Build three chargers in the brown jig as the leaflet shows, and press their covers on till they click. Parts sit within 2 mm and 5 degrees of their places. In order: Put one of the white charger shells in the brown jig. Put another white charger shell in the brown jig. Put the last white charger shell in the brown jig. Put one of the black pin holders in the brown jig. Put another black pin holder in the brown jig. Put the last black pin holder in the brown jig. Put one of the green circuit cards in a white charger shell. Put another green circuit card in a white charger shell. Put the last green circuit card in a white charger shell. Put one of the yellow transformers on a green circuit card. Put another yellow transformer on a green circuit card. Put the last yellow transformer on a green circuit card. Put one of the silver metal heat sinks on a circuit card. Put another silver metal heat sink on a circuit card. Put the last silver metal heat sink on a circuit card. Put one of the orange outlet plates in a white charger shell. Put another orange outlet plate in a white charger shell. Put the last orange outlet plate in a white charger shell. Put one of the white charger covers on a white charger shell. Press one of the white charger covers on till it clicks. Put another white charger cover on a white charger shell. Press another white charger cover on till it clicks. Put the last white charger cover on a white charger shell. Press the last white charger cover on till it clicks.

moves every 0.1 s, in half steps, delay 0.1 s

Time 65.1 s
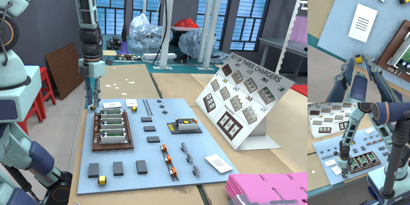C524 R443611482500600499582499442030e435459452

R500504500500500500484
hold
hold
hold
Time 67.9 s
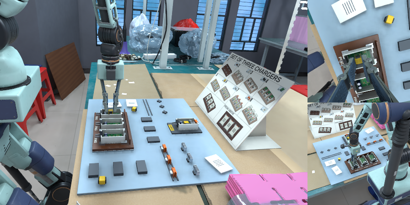C524 R465605461500600499598500519018e448457426

R500506500
hold
R501502502500500500510
R500500500500500500503
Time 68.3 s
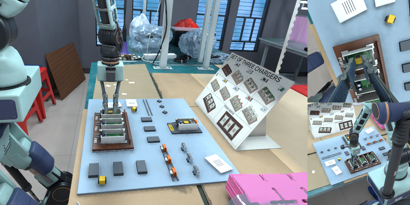C524 R465606461500600499598500518018e449457426

R503496501500498500500
R507484506500496500500
R515472518500488500509
R533478536500462500500
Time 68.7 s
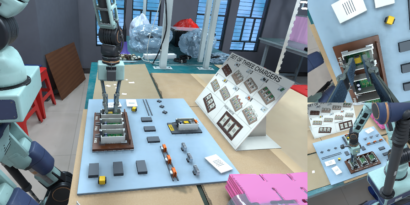C524 R466604462500600499598500521021e448456424

R551492555500436500500
R557500559500424500500
R554500556500422500500
R551500555500422500500
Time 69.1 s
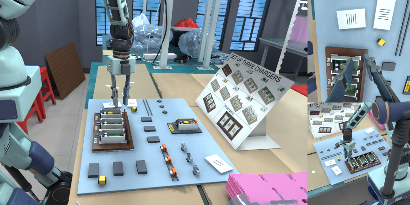C524 R475602472500600499582501558030e455462423

R551502555500424500500
R541512544502440499500
R529520532502458499500
R515514516502478499500
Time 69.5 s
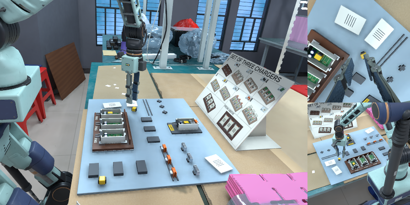C524 R485603484499600498541502591030e465473424

hold
hold
hold
R499512498
